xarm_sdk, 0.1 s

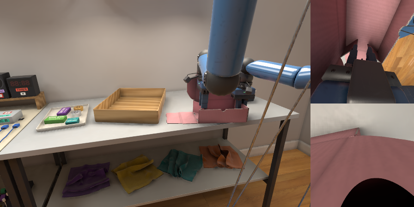R 440 -75 767, 0 0 -100, -17 -99 0, 13. L 475 105 807, 1 0 -100, -99 16 -1, 30. Base. Camera -321 458 1121, 93 -13 -34, -15 -99 -3
right.set_servo_cartesian([440.2, -75.0, 766.7, 180.0, 0.0, -9.8])
right.set_gripper_position(118)
left.set_servo_cartesian([474.7, 105.4, 807.4, -179.4, 0.0, -99.1])
left.set_gripper_position(271)
base.move(0.0, 0.0, 0.0)

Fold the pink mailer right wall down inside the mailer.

right.set_servo_cartesian([441.2, -74.6, 766.3, 180.5, 0.1, -9.8])
right.set_gripper_position(0)
left.set_servo_cartesian([472.7, 105.6, 801.4, -180.0, 0.0, -99.1])
left.set_gripper_position(274)
